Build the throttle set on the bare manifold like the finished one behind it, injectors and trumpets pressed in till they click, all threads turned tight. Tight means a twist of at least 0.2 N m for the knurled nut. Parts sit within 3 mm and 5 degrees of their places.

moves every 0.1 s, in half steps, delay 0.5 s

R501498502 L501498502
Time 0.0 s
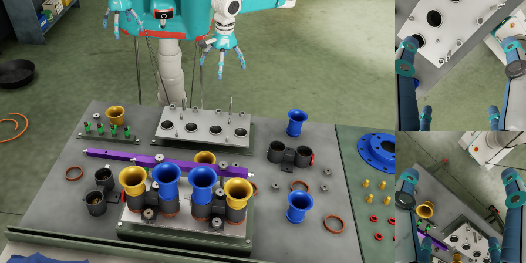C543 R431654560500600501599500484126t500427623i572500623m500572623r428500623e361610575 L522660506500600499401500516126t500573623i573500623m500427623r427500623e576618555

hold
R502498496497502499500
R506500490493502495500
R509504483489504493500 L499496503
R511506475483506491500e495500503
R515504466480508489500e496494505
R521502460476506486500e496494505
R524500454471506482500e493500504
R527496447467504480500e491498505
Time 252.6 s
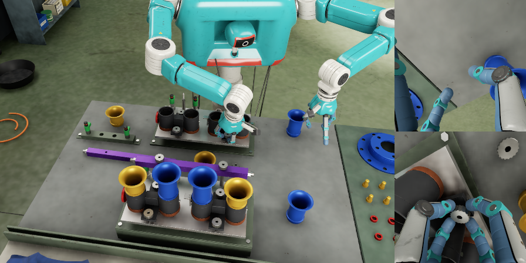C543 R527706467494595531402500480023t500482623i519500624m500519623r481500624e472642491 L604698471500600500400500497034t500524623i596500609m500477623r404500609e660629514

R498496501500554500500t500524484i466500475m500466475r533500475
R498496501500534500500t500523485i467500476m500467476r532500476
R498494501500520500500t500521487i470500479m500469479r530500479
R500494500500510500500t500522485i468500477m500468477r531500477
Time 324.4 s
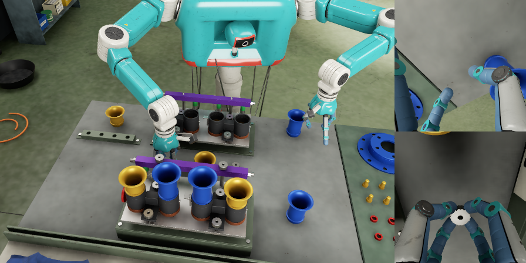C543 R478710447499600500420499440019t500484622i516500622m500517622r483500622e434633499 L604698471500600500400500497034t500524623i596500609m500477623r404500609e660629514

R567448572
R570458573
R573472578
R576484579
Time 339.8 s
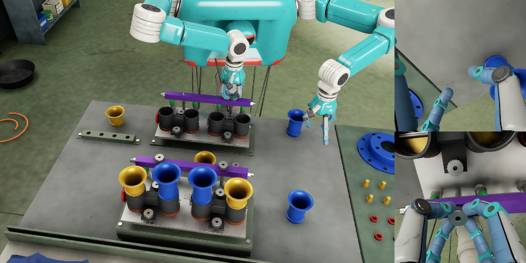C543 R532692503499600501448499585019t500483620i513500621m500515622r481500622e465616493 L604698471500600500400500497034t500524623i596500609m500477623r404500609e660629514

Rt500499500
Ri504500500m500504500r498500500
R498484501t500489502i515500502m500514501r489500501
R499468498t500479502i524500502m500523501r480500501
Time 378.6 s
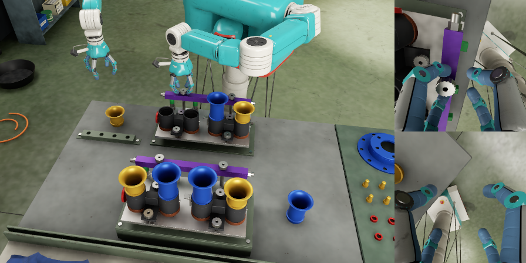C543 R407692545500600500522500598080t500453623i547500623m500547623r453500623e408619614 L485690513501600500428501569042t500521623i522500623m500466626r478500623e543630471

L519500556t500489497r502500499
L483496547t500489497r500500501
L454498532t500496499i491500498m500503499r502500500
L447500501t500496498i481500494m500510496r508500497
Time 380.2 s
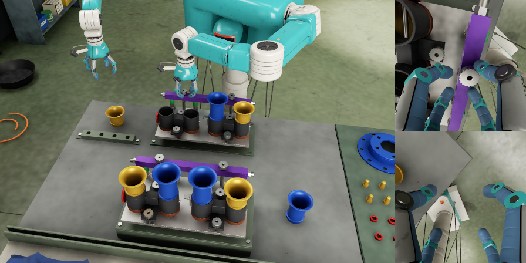C543 R407692545500600500522500598080t500453623i547500623m500547623r453500623e408619614 L492690510500600500427500569035t500527624i525500624m500478623r478500623e549630466

Lm500506498
Li501500500m500506498
L497498499m500507498
L482498485m500508498
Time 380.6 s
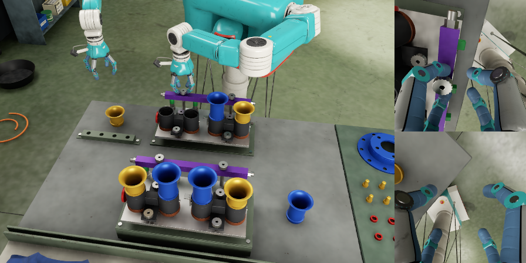C543 R407692545500600500522500598080t500453623i547500623m500547623r453500623e408619614 L487690516500600500428501569036t500522623i523500623m500473624r478500623e543630471

L465498467m500509498
L474496448m500512497
L501498446m500517495
L537498465m500512496r502500499
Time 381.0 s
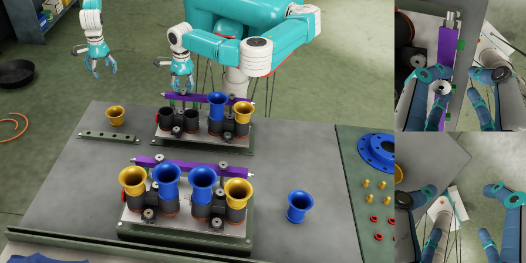C543 R407692545500600500522500598080t500453623i547500623m500547623r453500623e408619614 L487690516500600500428500569036t500523623i522500623m500473624r478500623e543630471

L557500483m500501500r511500497
L546500520m500496502r511500497
L530502552t500492498m500494502r503500499
L503500554t500488497
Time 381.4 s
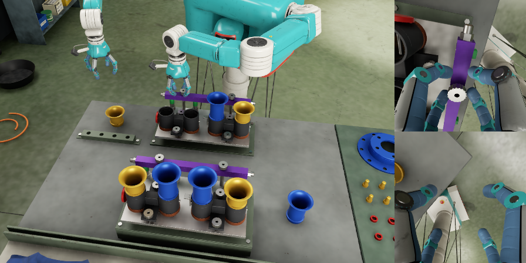C543 R407692545500600500522500598080t500453623i547500623m500547623r453500623e408619614 L483690509500600501428500569032t500523623i523500623m500477623r472500625e546631469

L466496541
L448500518t500499500i490500498r499500500
L453498483i489500497
L475498452i496500499
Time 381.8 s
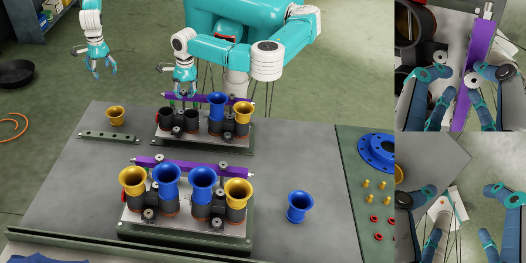C543 R407692544500600500522500598080t500453623i547500623m500547623r453500623e408619614 L492690509500600500428499569036t500530625i523500623m500481622r478500623e550630466

L503500445t500501500i499500500m500514497
L536498463i501500501m500507498
L559500482m500502499r510500498
L546500520m500499500r511500497
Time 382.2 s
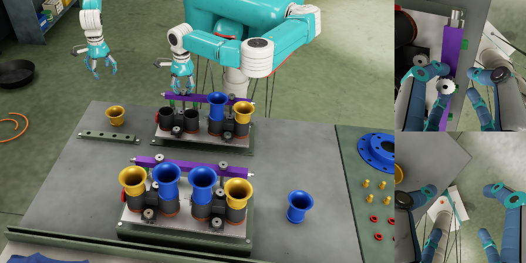C543 R407692545500600500522500598080t500453623i547500623m500547623r453500623e408619614 L486690514501600500428501569041t500521623i524500623m500467625r478500623e543631471

L531500554r504500500
L503500556t500487497r501500500
L466498541t500494499
L448500518t500499500i490500497r499500500
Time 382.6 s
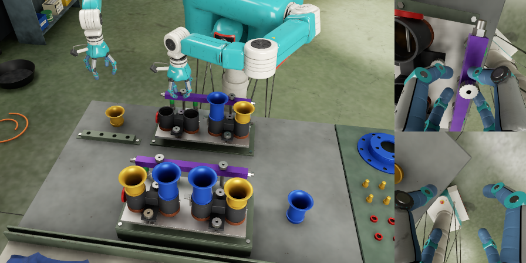C543 R407692545500600500522500598080t500453623i547500623m500547623r453500623e408619614 L488690505499600500428500569033t500525624i522500623m500478623r472500624e550630465

L452498481i489500496
L475496452i496500499m500508499
L504500447i499500500m500514497
L537498465i501500501
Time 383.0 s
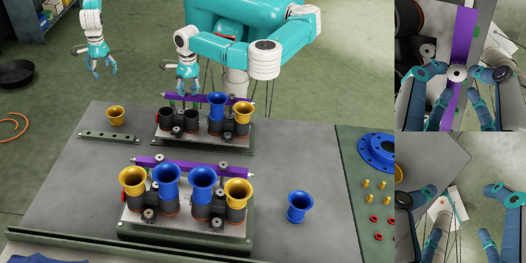C543 R408692544500600500522500598080t500453623i547500623m500547623r453500623e408619614 L491690513499600499427500569031t500522623i533500626m500478623r478500623e545630469

L559500482m500502499r511500498
L546500520m500499500r511500497e520492486
L531502554r504500499
L503500556t500487497r501500500
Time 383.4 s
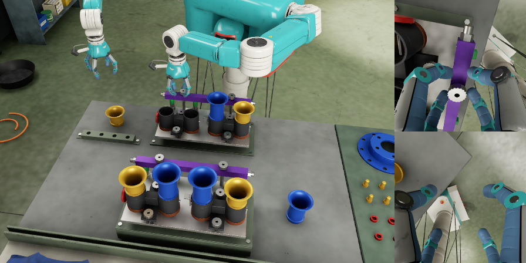C543 R407692545500600500522500598080t500453623i547500623m500547623r453500623e408619614 L483690509500600501428499569034t500522623i521500623m500474624r472500624e545631469

L466496541t500494498r499500500
L447498519t500499500i490500498
L452498484i489500496r499500500
L480496461t500502501i496500499
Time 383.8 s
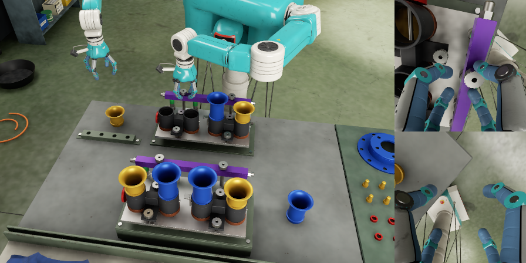C543 R407693544500600500522500598080t500453623i547500623m500547623r453500623e408619614 L492691509499600500428499569039t500530625i522500623m500478623r478500623e549630466

L512498465t500501500i499500500m500514497
L525498488i501500501m500510498
L523498503t500497500i498500501m500504500r502500500
L510498510t500495500i495500500m500504500
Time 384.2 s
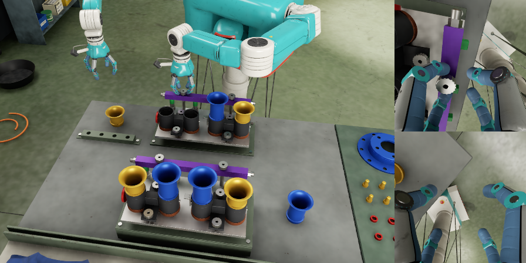C543 R407692545500600500522500598080t500453623i547500623m500547623r453500623e408619614 L486691514501600500428501569042t500521623i524500624m500467625r478500623e543630471

Lt500495500i494500500m500504501
L502496503500502500500t500495500i494500500m500505500
Lt500497499i495500498m500504498r506500498
Lt500484491i477500486m500522487r524500488
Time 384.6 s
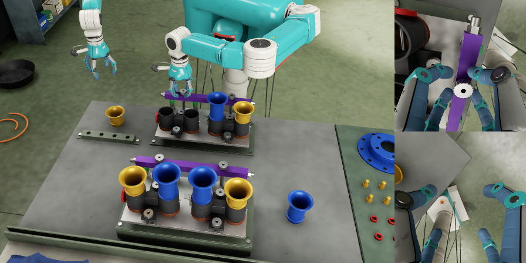C543 R407692545500600500522500598080t500453623i547500623m500547623r453500623e408619614 L487691509500600500428500569030t500522623i522500623m500479623r475500623e547630468

L501498502t500474481i464500470m500534473r537500474
Lt500470477i460500464m500539466r537500470
Lt500474482i465500472m500534473r532500477
L504494502500502500500t500473481i464500470m500536471r533500475
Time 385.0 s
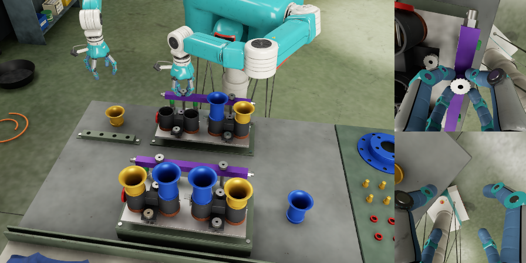C543 R407692545500600500522500598080t500453623i547500623m500547623r453500623e408619614 L488691510500600500428500570023t500518624i518500624m500482624r476500624e547630468

L504494502500518500500t500469475i460500461m500540462r538500467
L504494502500538500500t500468474i459500458m500541460r539500465
L504494502500550500500
L503494501500556500500
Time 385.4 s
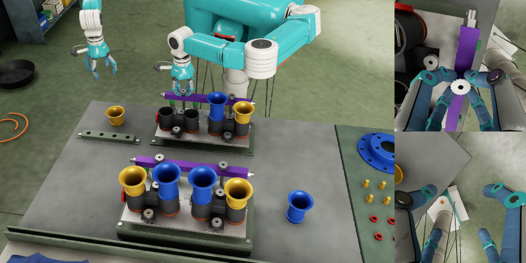C543 R407692545500600500522500598080t500453623i547500623m500547623r453500623e408619614 L488691510500600500428500570019t500516622i515500622m500484622r483500621e547630468

L503494501500558500500
L503494501500556500500
L503494501500556500500
L503494501500556500500
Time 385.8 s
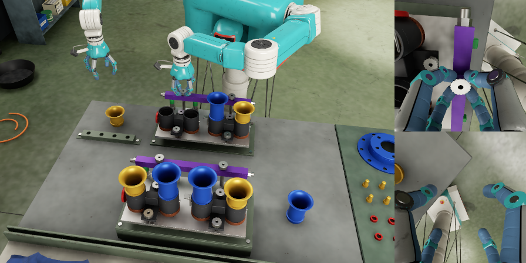C543 R407692545500600500522500598080t500453623i547500623m500547623r453500623e408619614 L488691510500600500443500582019t500516622i515500622m500484622r483500621e547630468

L503494501500546500500
L503494501500532500500
L503494501500524500500
L503494501500522500500
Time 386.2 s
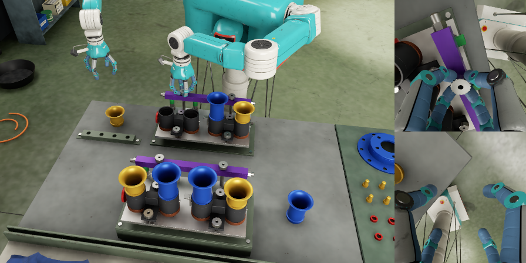C543 R407692545500600500522500598080t500453623i547500623m500547623r453500623e408619614 L488691510500600500480500598019t500516622i515500622m500484622r483500621e547631468

L501498502500496500500
hold
L503496501i459500460m501541461r538500466
hold
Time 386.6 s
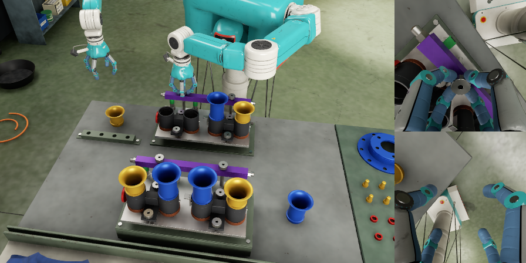C543 R407692545500600500522500598080t500453623i547500623m500547623r453500623e408619614 L488691510500600500509500600019t500516622i515500622m500484622r483500621e547631468

hold
R507498489t500499500i502500500m500502500r499500500 Lt500476484i467500475m501533476r530500479
R513500471500498500500 Lt500492496i488500495m500511495r510500496
R520502454m500501500 Lt500501500i501500500m500499500r499500500
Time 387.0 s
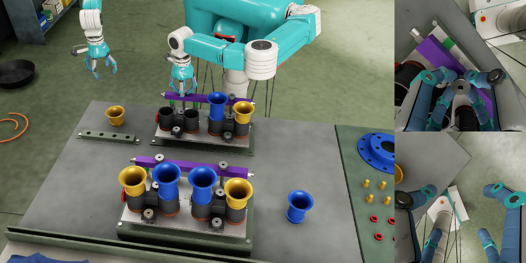C543 R407692545500600500522500598080t500453623i547500623m500547623r453500623e408619614 L488691510500600500508500600019t500516622i515500622m500484622r483500621e547631468

R526506441500498500500 Lt500502500i502500500m500498500r498500500
R530512429500496500500 Lt500503500i502500500m500497500r497500500
R534518423498496501500 L501496502t500504500i504500500m500496500r496500500
R536526419498496501500 L501480502t500507500i508500499m500493500r493500501
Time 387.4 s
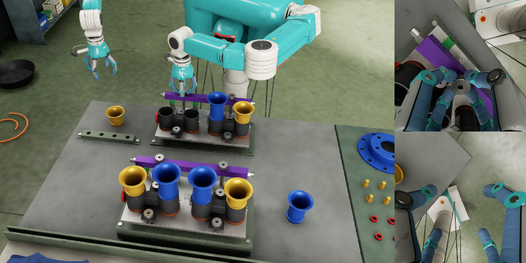C543 R408692543500600500521500598082t500453623i547500623m500547623r452500623e407619611 L488691510500600500508500600019t500516622i515500622m500484622r483500621e547631468

R534530420500496500500 L503460498i508500500r495500502
R530532429500496500500 L515444486i505500500
R527530438498496501500 L530434471t500502501m500498501r498500501
R521524453 L548434456
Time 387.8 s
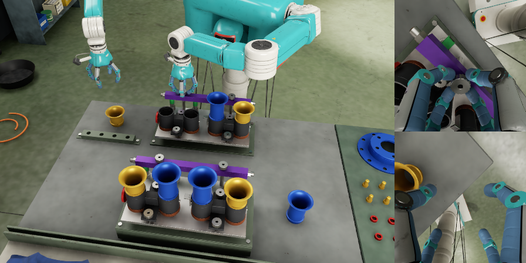C543 R413695529500600500519499598083t500452623i548500623m500548623r452500623e409623596 L488691510500600500508500600026t500520622i519500623m500480622r480500621e547631468

R514516469 L561442442
R509506483 L569448432
L573454430
R501496502500498500500 L576468428
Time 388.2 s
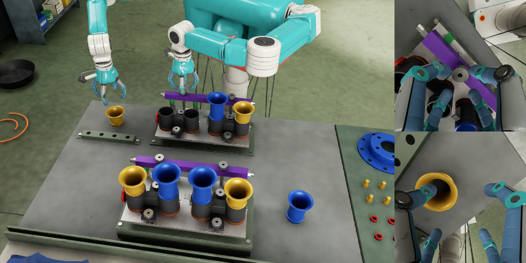C543 R420702512501600500516499599083t500452623i548500623m500548623r452500623e415629579 L490682508500600500509500600038t500526623i526500623m500474622r474500623e551625465

L578486427
R501498502 L579498424
L579508424
L573514430
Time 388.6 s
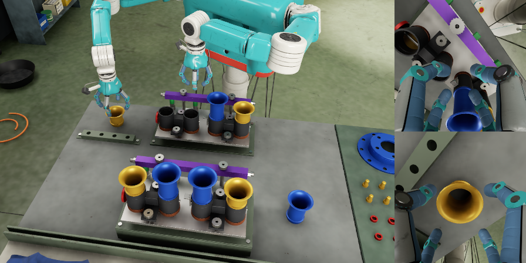C543 R423706505500600500515500599083t500452623i548500623m500548623r452500623e417632575 L504670494499600500509500600040t500527623i526500623m500474623r473500623e569619457

L565518437e580504502
L551516449
L538512466
L520506483
